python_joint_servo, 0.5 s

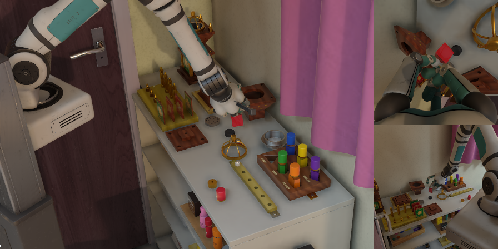R joints 37 46 110 -90 -32 -67, 597 -237 103, 60 21 -77, -54 82 -19, 14, tips 0 -12 145, -22 7 87, -9 -14 111, -8 14 148, -39 -13 146. Torso joints 766. Base. Camera -594 -1286 1115, 57 61 -55, 69 -72 -8
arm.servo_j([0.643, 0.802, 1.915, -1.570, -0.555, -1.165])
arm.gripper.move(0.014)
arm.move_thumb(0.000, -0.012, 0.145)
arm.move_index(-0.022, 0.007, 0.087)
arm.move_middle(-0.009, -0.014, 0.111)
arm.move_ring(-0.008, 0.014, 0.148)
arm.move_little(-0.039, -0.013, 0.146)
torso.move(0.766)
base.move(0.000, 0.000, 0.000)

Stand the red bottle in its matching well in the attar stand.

arm.servo_j([0.623, 0.764, 2.007, -0.746, -0.387, -1.471])
arm.gripper.move(0.001)
arm.move_thumb(0.000, -0.007, 0.143)
arm.move_index(-0.020, 0.007, 0.093)
arm.move_middle(-0.012, -0.016, 0.105)
arm.move_ring(-0.004, 0.005, 0.144)
